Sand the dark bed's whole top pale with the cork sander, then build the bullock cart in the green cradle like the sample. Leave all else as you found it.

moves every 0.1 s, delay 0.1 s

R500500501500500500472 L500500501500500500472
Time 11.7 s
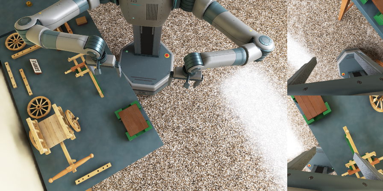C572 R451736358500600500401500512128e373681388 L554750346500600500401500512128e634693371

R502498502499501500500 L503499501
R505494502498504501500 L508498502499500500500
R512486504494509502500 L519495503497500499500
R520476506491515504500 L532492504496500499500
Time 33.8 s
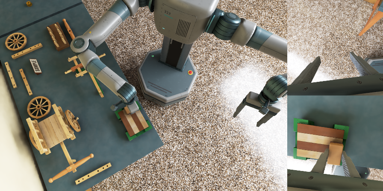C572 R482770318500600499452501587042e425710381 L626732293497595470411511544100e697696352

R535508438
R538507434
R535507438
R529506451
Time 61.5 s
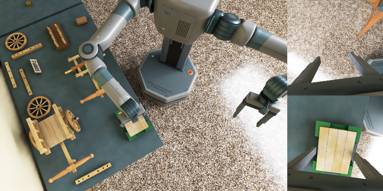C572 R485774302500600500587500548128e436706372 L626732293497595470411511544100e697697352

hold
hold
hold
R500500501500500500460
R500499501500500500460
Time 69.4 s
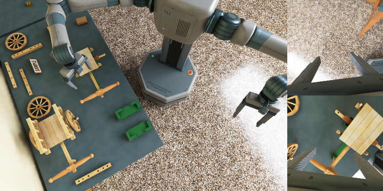C572 R415747354501600501549499587128e392695437 L626732293498595470411511544100e697697352

R513503417499457501500
R513504417499457501500
R513505418499457501500
R513506420499458501500
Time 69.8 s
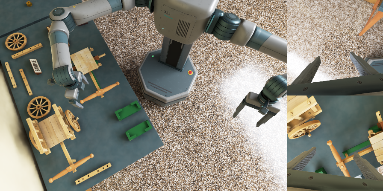C572 R419748328501600501506499600128e401695413 L626732293498595470411511544100e697697352

R512506426499461501500
R510506436499466501500
R507504451499475501500
R505503467499484501500
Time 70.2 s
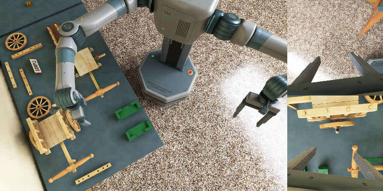C572 R423750306500600501466499594128e415694391 L626732293498595470411511544100e697697352

R502501482
R500500492499496500500
hold
hold
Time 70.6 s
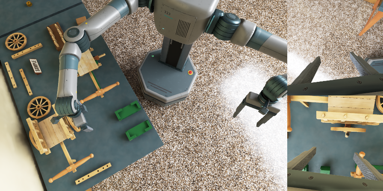C572 R424750300500600501457499590128e422694383 L626732293497595470411511544100e697697352

R500500501499500500500
hold
hold
hold
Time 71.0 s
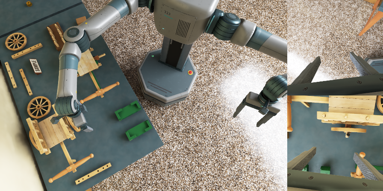C572 R424750299500600500456500590128e422694384 L626732293497595470411511544100e697697352

B501501500
B506504500
B516509501
B527516501
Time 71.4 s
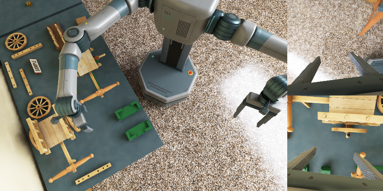C572 R424750298500600500456500590128e422694383 L626732292497595470411511544100e697697351

B538522501
B546527501
B552531502
B555533502
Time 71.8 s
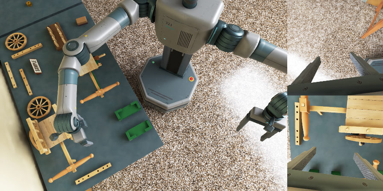C572 R425750279500600500456500590128e423694366 L627732273498595470411511543100e698697335

B557534502
B556534502
B553532502
B547528502
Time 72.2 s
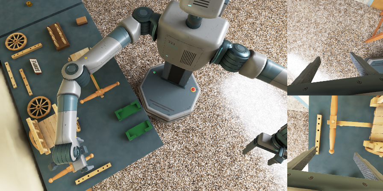C572 R429750250500600500455500590128e426694338 L631732246498596470410511543100e701697309

R500499502 B540524502
B531519501
B521513501
B510506501
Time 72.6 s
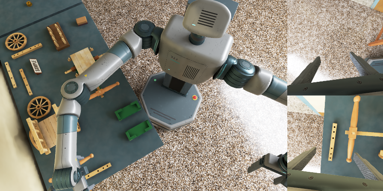C572 R431750233500600500455500589128e427694318 L633732229498596471410511543100e703697290

hold
hold
hold
hold
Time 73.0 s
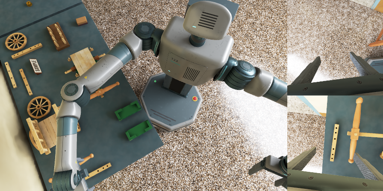C572 R431750231500600500455500589128e428694315 L633732227498595470410511542100e704697287

hold
hold
hold
R500506501500500500460
R500513500500500500460
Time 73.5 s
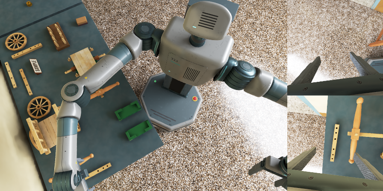C572 R431750230500600500455500589128e428694314 L633732227498595470410511542100e704697287

R500527500500500500460
R500539499500500500460
R500550499500500500460
R500556499499499500477
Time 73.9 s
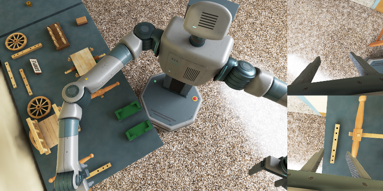C572 R431755230500600500455500589074e428697314 L633732227498595470410511542100e704697287

R500557499
R500553500
R499543500
R500532501
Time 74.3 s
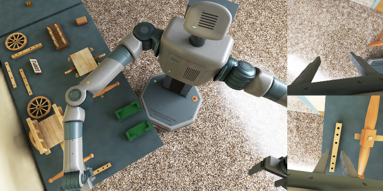C572 R431773229500600500454500589036e428706314 L633732227498595470410511542100e704697287

R500519501
hold
hold
hold
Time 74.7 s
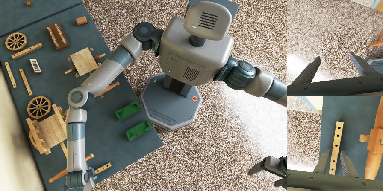C572 R431781229500600500454500589036e429710314 L633732227498595470410511542100e704697287

hold
R500500501500500500464
hold
hold
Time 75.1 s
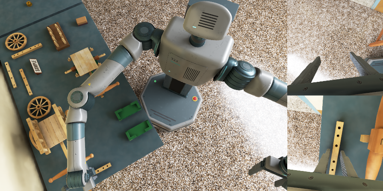C572 R431781229500600500454500589021e429710314 L633732227498595470410511542100e704697287

hold
R500498501
R500493501
R500485502
R498469505
R497453509
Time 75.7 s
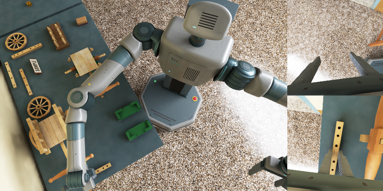C572 R431780229500600500454500589020e429710314 L633732227498595470410511542100e704697287

R495436515
R493425521
R491420528501502500500
R488419535501505500500
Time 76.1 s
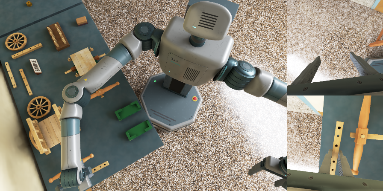C572 R430764232500600499454501589020e425701318 L633732227498595470410511542100e704697287

R486423544501511500500
R483428551500518500500e472460542
R480436560500526499500e469461551
R477445567500532499500e468458561
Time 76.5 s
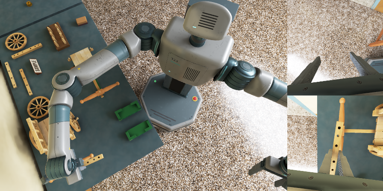C572 R426740244499600499462500593020e417689327 L633732227498595470410511542100e704697287

R475458575501536499500e468466567
R473469580501538499500e468477573
R472483584501538499500e469491576
R471495586501538499500
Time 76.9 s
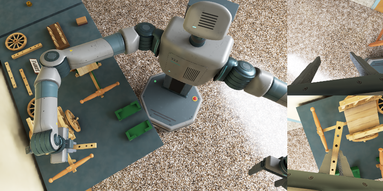C572 R419725264499600499496501600020e407678346 L633732227498595470410511542100e704697287

R471508586501538499500
R472518585501539499500
R473527583501539499500
R474535580501539499500
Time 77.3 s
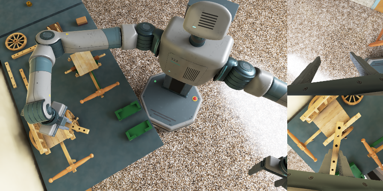C572 R410725289500600499535501594020e399680371 L633732227498595470410511542100e704697287

R475543576501538500500
R476548572501537500500
R479549564500534500500
R482547555500530500500
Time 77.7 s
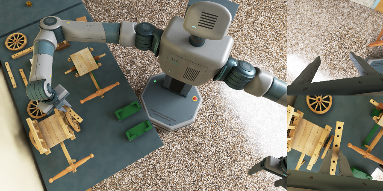C572 R402737313500600500569500572020e396688395 L633732227498595470410511542100e704697287

R487538541500523500500
R491528529500515500500
R495516516500508500500
hold
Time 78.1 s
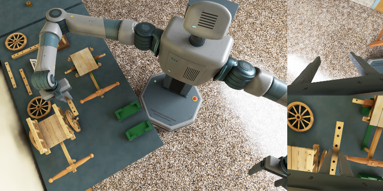C572 R397749327500600500586500551020e397694411 L633732227498595470410511542100e704697287

hold
hold
hold
hold
B497496500
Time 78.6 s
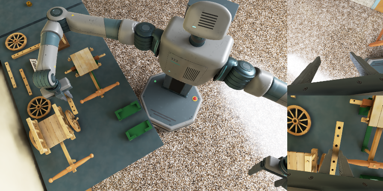C572 R397751329500600500588500548020e397695413 L633732227498595470410511542100e703697287

B493490500
B488482500
B483474500
B477467501
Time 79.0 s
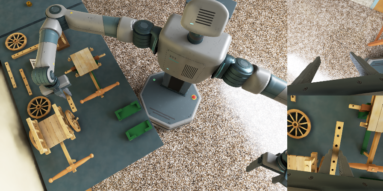C572 R394751334500600500588500548020e395695417 L630732232498596471410511542100e701697290

B473461501
B470455501
R500500502 B467450500
B463446501
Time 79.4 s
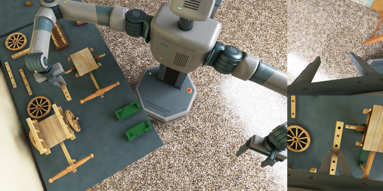C572 R384751351500600500587500548020e386695433 L621732250498596470410511542100e692697307

B461443501
B459441501
B459439500
B458439500
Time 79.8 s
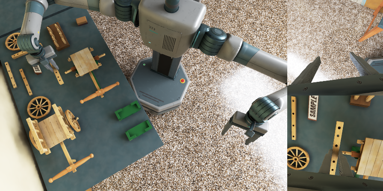C572 R370751376500600500587500549020e372695457 L606732275498595470410511542100e679697332

B459439501
B460441501
B462443501
B464447500
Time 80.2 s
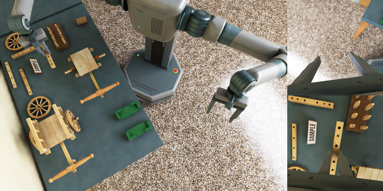C572 R354751402500600500587500549020e356695483 L591732301498595470410511542100e663697358

B467451501
B470456500
B474462501
B479469500
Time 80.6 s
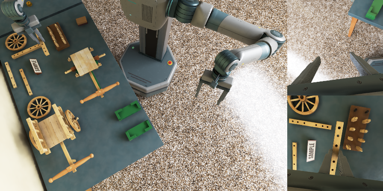C572 R342751422500600500587500549020e344695504 L580732322498595470410511542100e651697380

B484476500
B489483500
B494491500
hold
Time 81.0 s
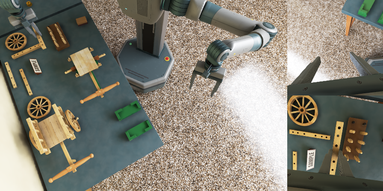C572 R337751432500600500587500549020e337695515 L574732331498595470410511542100e644697391

hold
hold
hold
hold
